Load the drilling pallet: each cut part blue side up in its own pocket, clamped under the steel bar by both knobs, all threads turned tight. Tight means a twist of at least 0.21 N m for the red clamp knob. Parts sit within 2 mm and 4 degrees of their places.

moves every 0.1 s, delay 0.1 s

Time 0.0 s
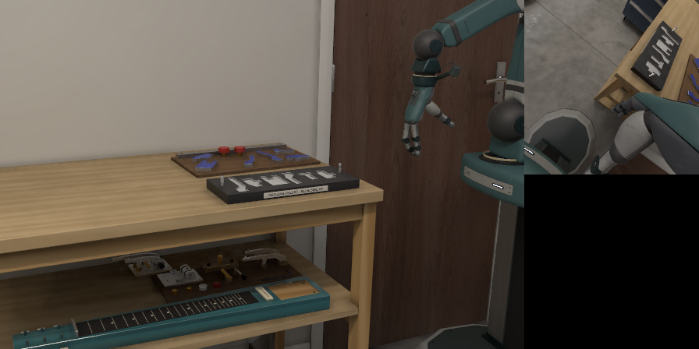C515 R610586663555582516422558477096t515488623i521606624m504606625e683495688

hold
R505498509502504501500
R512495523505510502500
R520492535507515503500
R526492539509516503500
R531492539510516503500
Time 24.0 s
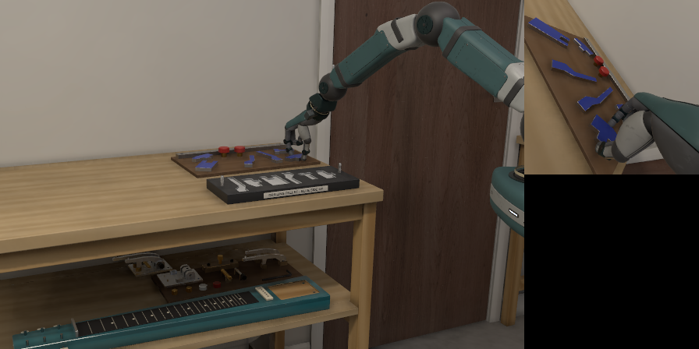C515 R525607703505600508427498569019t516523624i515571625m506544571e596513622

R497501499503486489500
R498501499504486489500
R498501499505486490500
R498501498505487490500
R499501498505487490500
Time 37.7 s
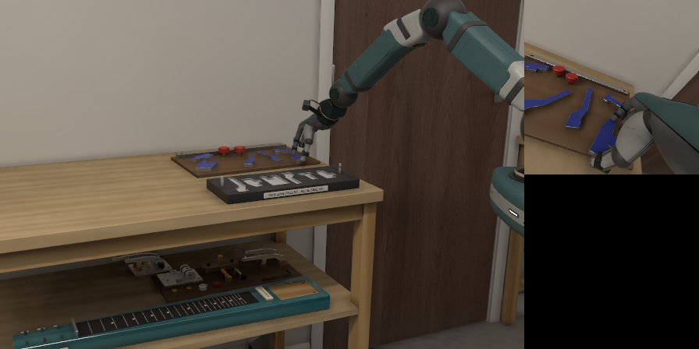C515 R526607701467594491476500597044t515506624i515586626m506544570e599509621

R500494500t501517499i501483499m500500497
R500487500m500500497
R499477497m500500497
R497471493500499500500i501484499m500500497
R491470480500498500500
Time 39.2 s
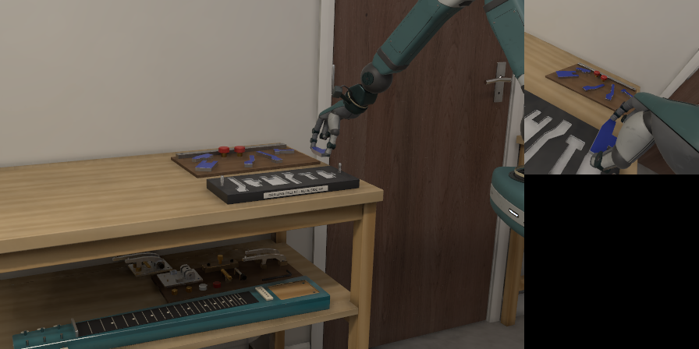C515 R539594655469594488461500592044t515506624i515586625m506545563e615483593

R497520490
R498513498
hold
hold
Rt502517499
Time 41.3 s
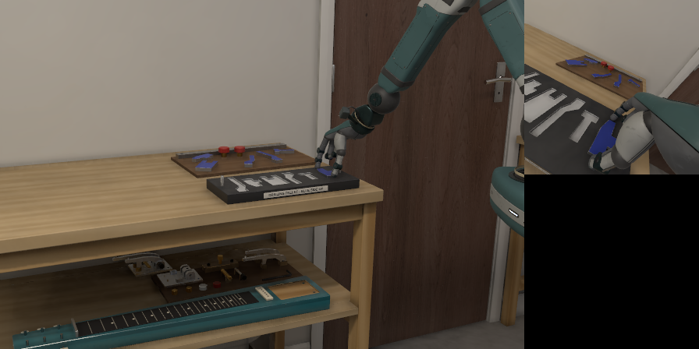C515 R541604650469594486461500592051t515502624i515591626m506544563e611486595

Rm500498508
Rm500500506
R500499500m500501505
hold
hold
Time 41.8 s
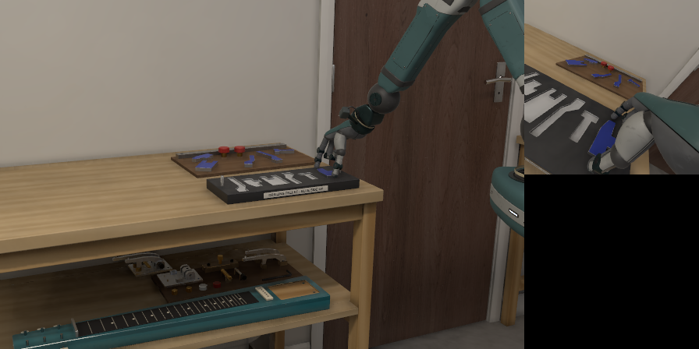C515 R541603650469594486461500592053t515500624i516593626m506544574e611486595

hold
R499490500
R498480501500499499500t500501500
R490474505500494496500t500505500i500496500
R481475509500489493500t500502500i500498500
R474481513500485491500t500506500i500494500
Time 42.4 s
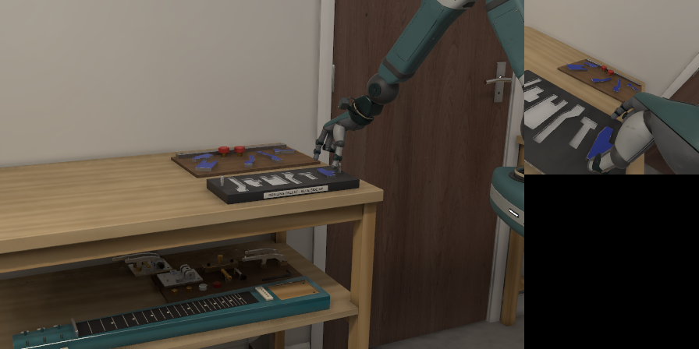C515 R538596650473595486456500590050t515503624i516591626m506544574e614483591

R472489513500484490500t500499500i499500500
R471495512500483490500
R470498511501483490500
R470499510502483491500i500501500
R470500509502483491500
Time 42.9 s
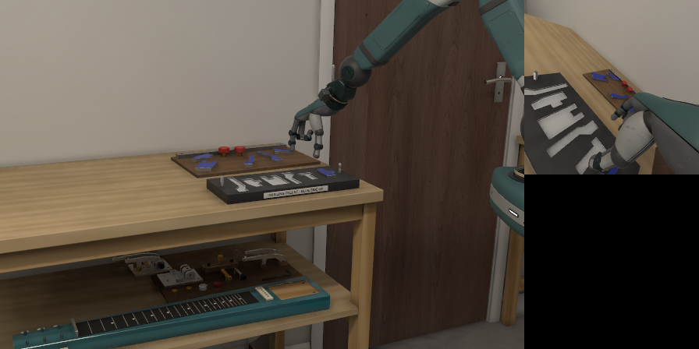C515 R523591648490599491431500573049t516503624i515590626m506544574e607487593

R470500508503483491500
R470499507504483492500
R469499506504483492500
R470500506504483492500
R469500505505483492500
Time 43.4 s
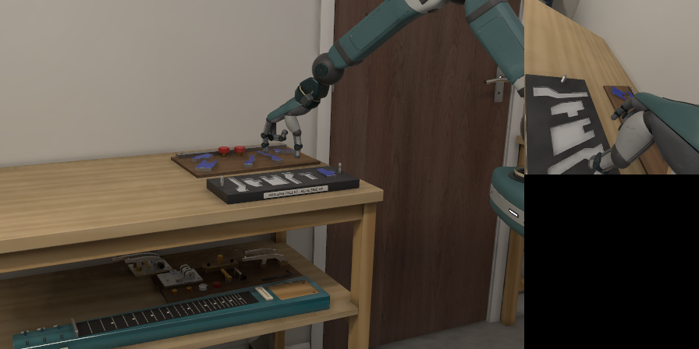C515 R509591644502600502413500548049t516503624i515590626m506544574e598492593

R469500504506482493500
R468500504506482493500
R467500503507483493500
R467501503507483494500
R466500502508483494500
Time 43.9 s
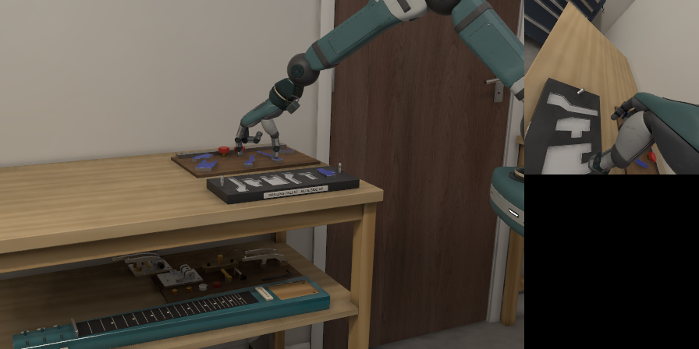C515 R494591638504598520402500519049t516503624i515590626m506544574e590497592

R466500501508483494500
R465501500509484495500
R463500499509484495500
R462501498510484495500
R461501497511484496500
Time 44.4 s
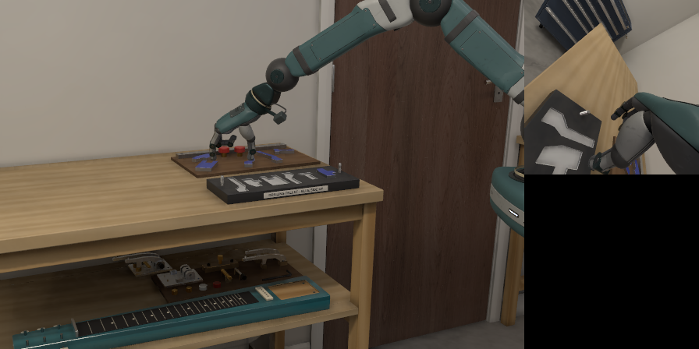C515 R478591629496593537401500489049t516503624i515590626m506544574e582503588

R460501496511484496500
R459501495511484497500
R457500494512485498500
R459501494512486498500
R463501494511488499500
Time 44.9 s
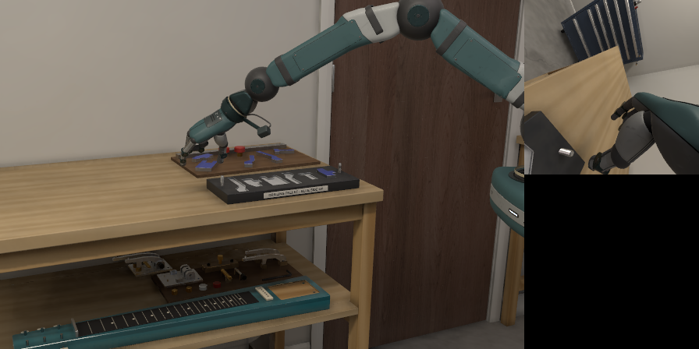C515 R461591617479583552408500462049t516503624i515590626m506544574e575510584

R476501495507492500500
R490500497503497500500
hold
hold
B500500499
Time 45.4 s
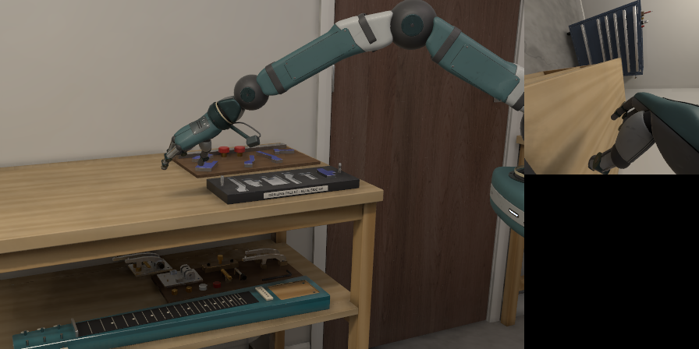C515 R455591612471578556411500453049t516503624i515590626m506544574e573512582

B500500493
B500500481
R501500501 B500500466
B500500453
R501500501 B500500442
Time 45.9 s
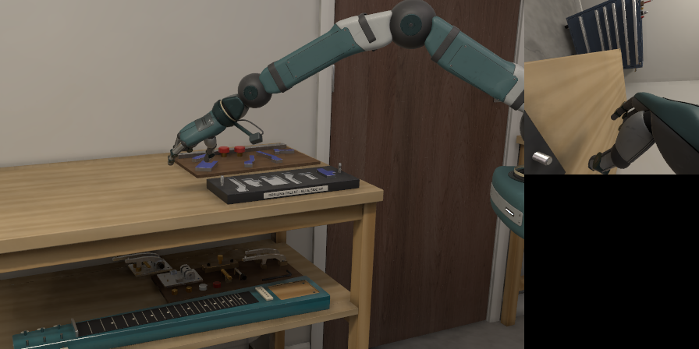C515 R459591629476578558408500461049t516503624i515590626m506544574e575512589

R501500501 B500500433
B500500426
B500500422
B500500421
B500500423
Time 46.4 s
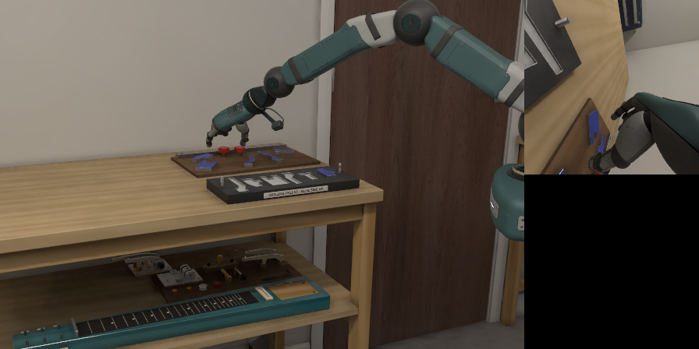C515 R482592678492578562401500487049t516503624i515590626m506544574e583512610

R501500500 B500500427
B500500435
R500499500 B500500444
B500500455
R499500499 B500500469
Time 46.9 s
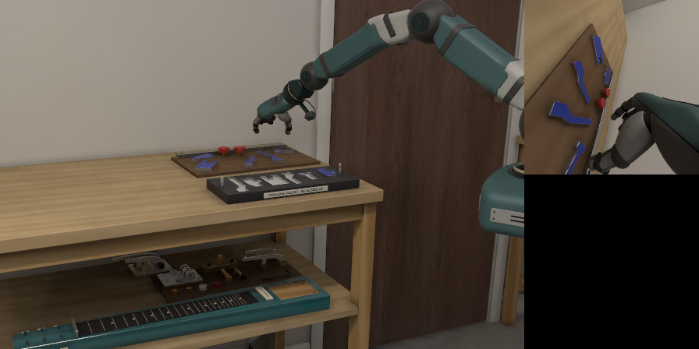C515 R512591714506578563400500509049t516503624i515590626m506544574e595512625

B500500483
R499500498
hold
hold
hold
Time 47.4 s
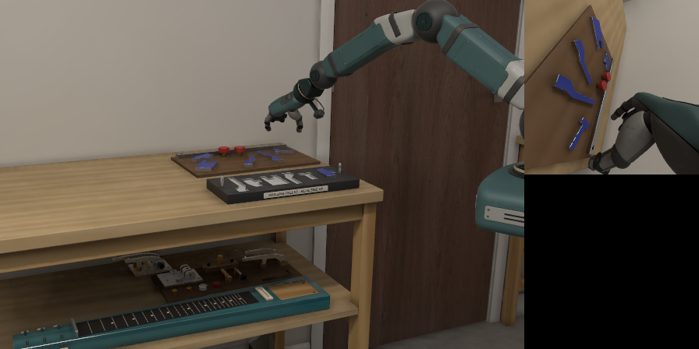C515 R516591718507578562401500512049t516503624i515590626m506544574e596512626

R500513504501500500500
R500526509
R501535510501500500500
R501532508502500500500
R501525504
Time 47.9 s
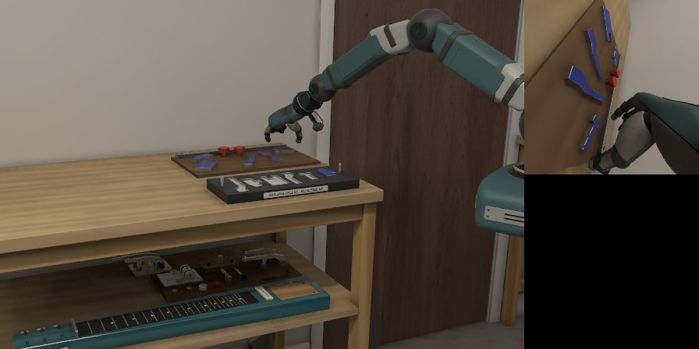C515 R516603721508577564401500512049t516503624i515590626m506544574e594519630

R500517501
R500509500
R501503500
hold
hold
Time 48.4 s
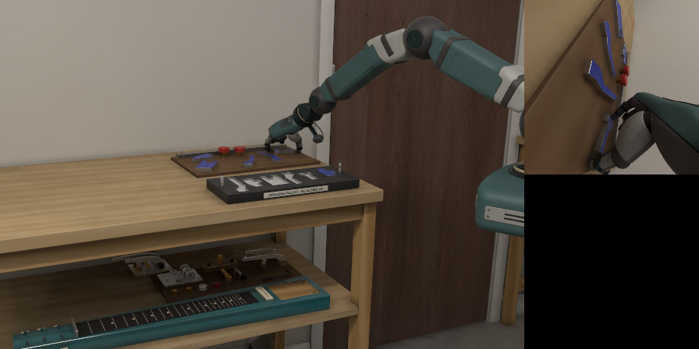C515 R516608722508576564401500512049t515503624i515590626m506544574e593521631

Rt499506500i500495500
Rt499512500i500489500
Rt500512500
Rt500511500i500489500
Rt501500500i501499500
Rm500500498
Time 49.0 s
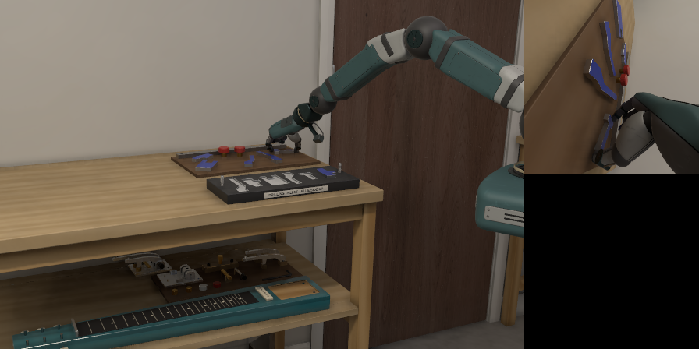C515 R516608722508576564401500512038t515510625i515583626m506544574e593521631

R499500500499501500500
R499499501494504501500t500502500i500498500m500500497
R499499501488508501500
R499498502485511502500
R499498503485512503500m500500499
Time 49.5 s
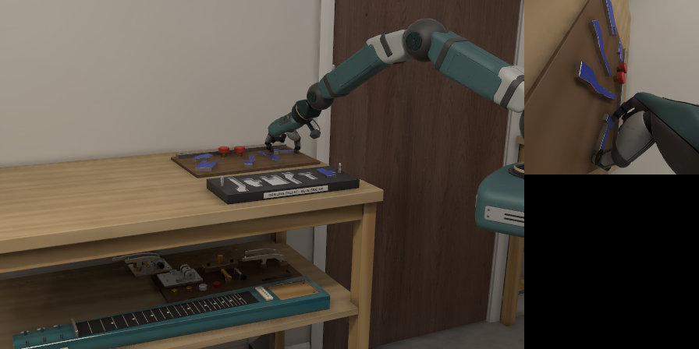C515 R516608722511585552402500521039t515509624i515584626m506544571e593524632

R500499503486513504500
R500499503487513504500
R500499503488513504500t501502500
R500499503488514505500
R500499502489514505500
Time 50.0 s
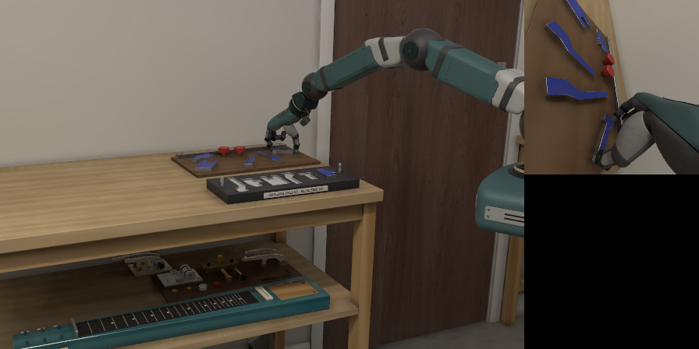C515 R516608722514595528410500544039t515509624i515584626m506544570e592529635

R501500503490514506500
R501500503490515506500
R501500503490515506500
R501500502491515507500
R502500502492515507500
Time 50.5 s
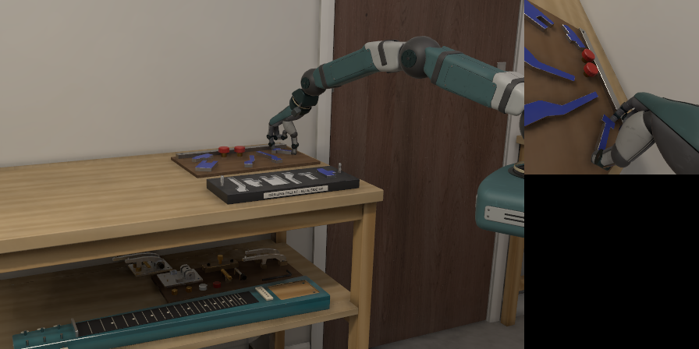C515 R516608723507599508425500566039t515509624i515583626m506544570e592533637

R502500502492515508500
R502500502492515508500
R502500501493515508500
R502500501494515509500
R502499501494515509500
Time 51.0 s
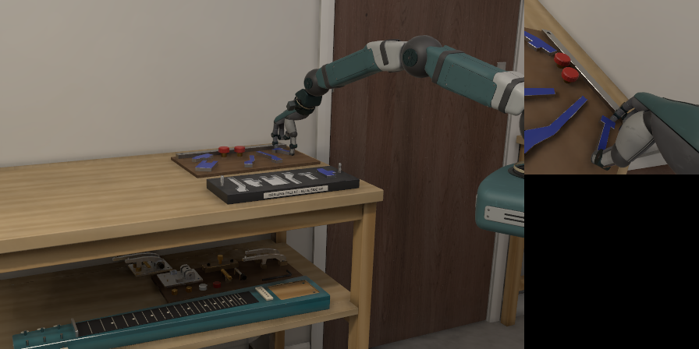C515 R516608723492600495446500584039t515510624i515583626m506544570e594531638

R502500501494515510500
R502500501495515510500
R502500500495515511500t500502500
R502500500495514511500
R503501500496514512500
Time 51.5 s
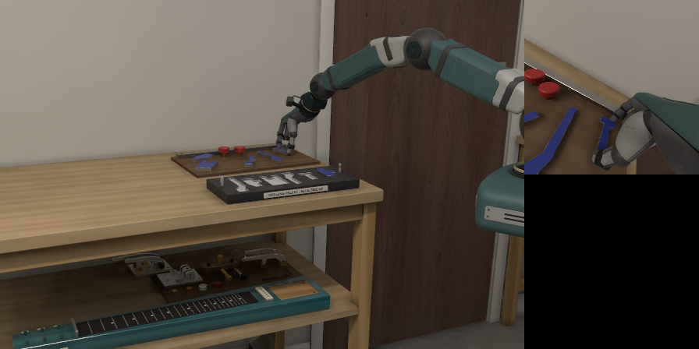C515 R517608723472596491470500595039t515510624i515583626m506544570e595527637

R503501500497514512500
R503501500497513513500
R503501500497513513500
R503501499498512514500
R503501499499511515500i500498500
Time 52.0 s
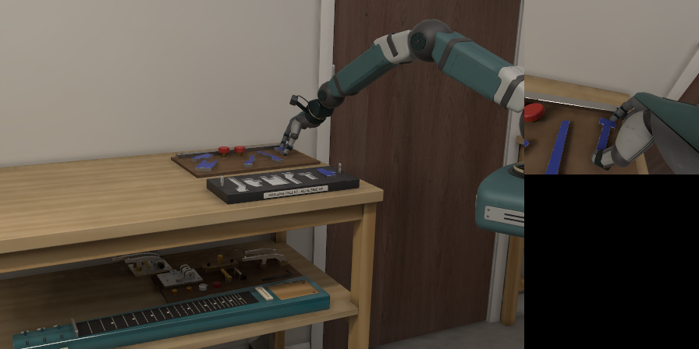C515 R517608723449586496493500600039t515510624i515583626m506544570e597522635

R503501499499510514500
R502501499499506509500
R501500500500502504500
hold
R500500501500500500500
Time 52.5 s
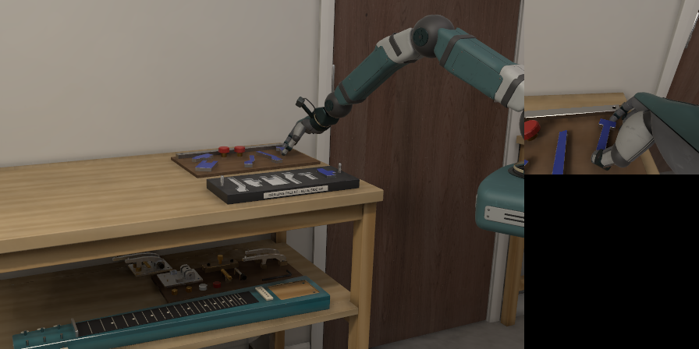C515 R517608723437578502503500600039t515510624i515583626m506544570e598520635

Rt500504500i500496500
Rt500509499i501491499m500500499
Rt500515499i501485499m500500497
Rt500516498i501485498
R500499500t501517498i501483498m500500497
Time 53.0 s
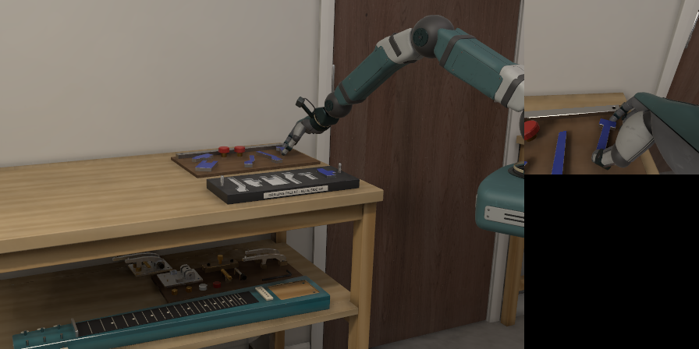C515 R517608723437578502503500600036t515511624i515581626m506544568e598521635

R500493500m500500497
R500486499t501517498m500500497
R500476496m500500497
R500469491500499500500
R500468475500497500500
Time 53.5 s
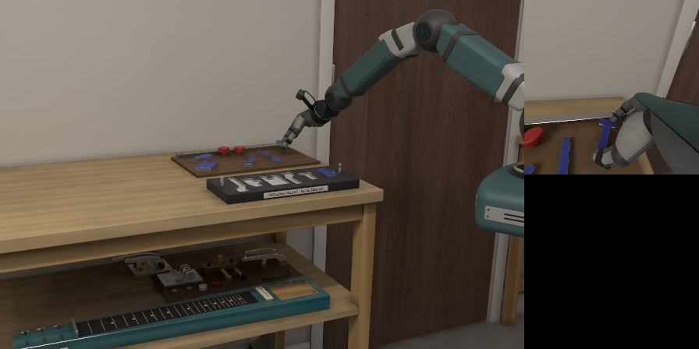C515 R517599721437578502502500600036t515511624i515581625m506544564e600515632

R501474459500496500500m500501499
R502484448500495500500
R503493444499494500500
R505499444499494499500
R507500444499494499500
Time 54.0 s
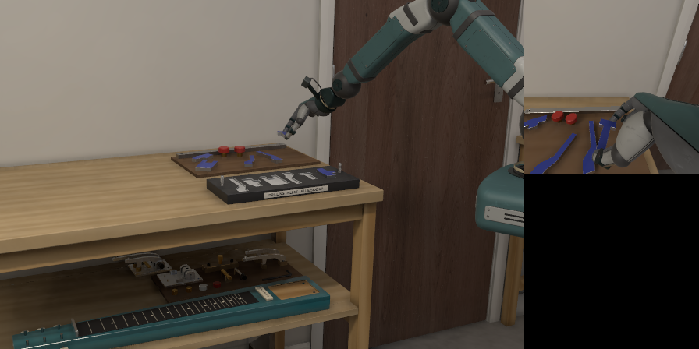C515 R518591697437578496494500600037t515511624i515581625m506545563e604499619

R508500443500494500500
R510500444500494500500
R512501444499494500500
R514501444499494499500
R516502445499494499500
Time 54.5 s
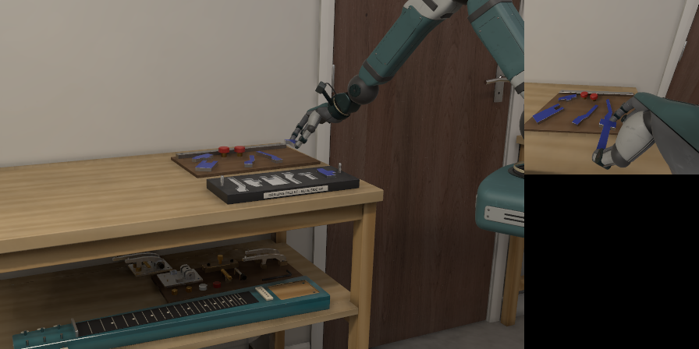C515 R524591668438578490484500599037t515511624i515581625m506545563e610488606

R517503445500493500500
R517510451500494500500
R515517459499495500500
R509522474
R503522488
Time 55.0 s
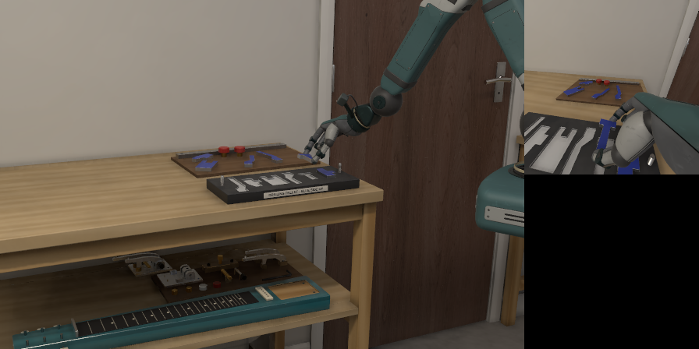C515 R532597646439578484476500597037t515511624i515581625m506545563e612485599

R500514497
hold
hold
hold
hold
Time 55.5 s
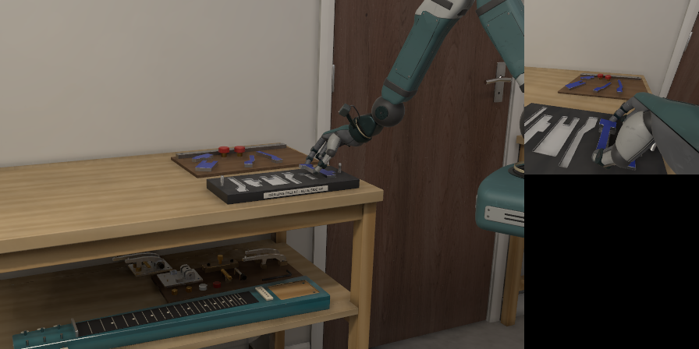C515 R531601646439578484475501597037t515511624i515581625m506545563e610486600

hold
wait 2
R500503501501499499500
R500506501
R500507501501499500500
R500505500501499500500
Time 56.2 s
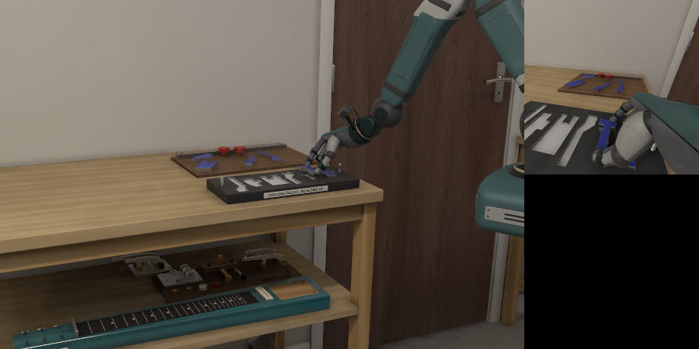C515 R531603646440578484474500597037t515511624i515581625m506545563e609487601

hold
hold
R500500500
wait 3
R500501500t500513499i501488499
Rt500504500i500496500
Rt500499500i500501500
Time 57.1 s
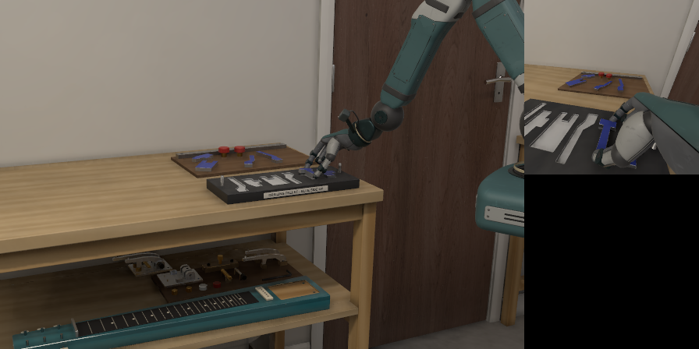C515 R531604646440579484474499597037t515511624i515582625m506545563e608488602

R501500500t500497500i500503500
Rt500495500i500505500
Rt500495500i500505500m500499505
Rt500497500m500498507
Rm500499508
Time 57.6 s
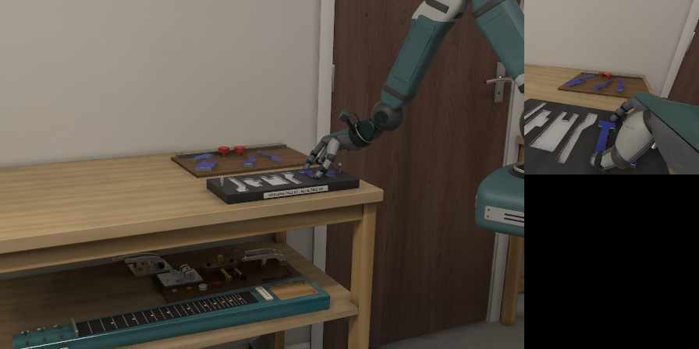C515 R532604646440579484474499597045t515505624i515588626m506544567e608488602

Rm500500506
R500499500m500500504
Rm500500503
R500499500
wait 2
R500491500
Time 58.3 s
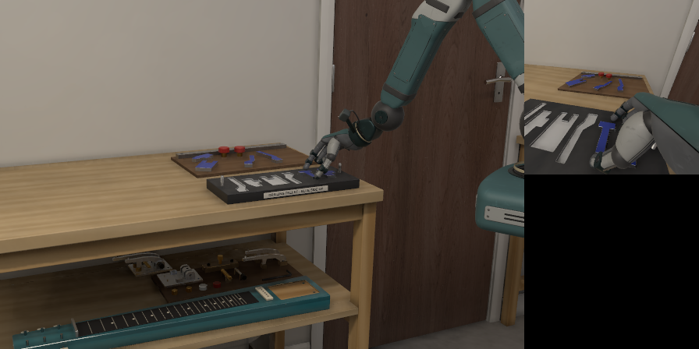C515 R532603646440579484474499597045t515505624i515588625m506543574e608487602

R500481500
R500472500
R500469499
R500478499
R500491500
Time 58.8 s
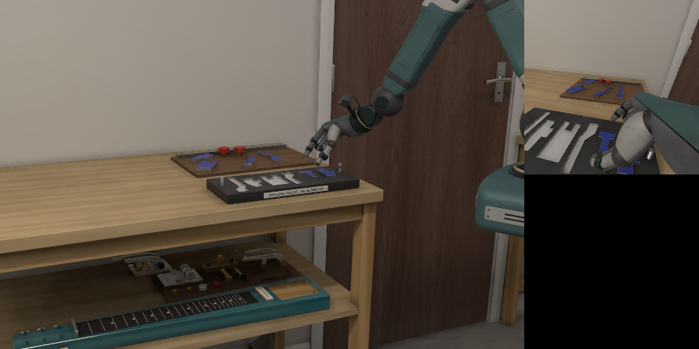C515 R532592645440579484474499597045t515505624i515588625m506543574e616482596

hold
hold
hold
Rt500495500i501507499m500501505
Rt500481498i502521494m499510522
Rt500469491i504529489m497544540
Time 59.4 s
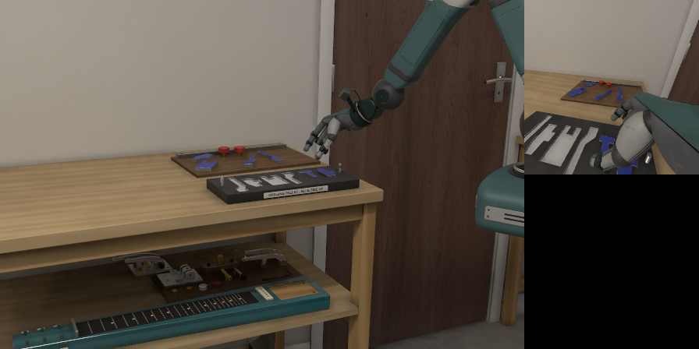C515 R532591646440579484474499597049t515503624i515592625m506544577e617482596

Rt499467485i506534483m498578531
Rt500475484i504520489m499577512
Rt500487489i503513491
Rt501494494m500520492
hold
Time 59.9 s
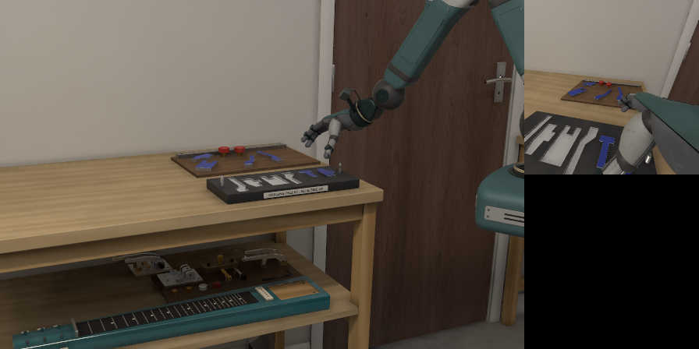C515 R532591646440579484474499597096t514465608i521627608m504627610e617482596

R499500502500500499500t501503503i500496503m500496504
R490500513501498496500t500505504i500496504m500495504
R481499526503497493500t500505505i500496504m500495504
R474499536505495491500t500504504i500497504m500495504
R472499542505494490500i500496503
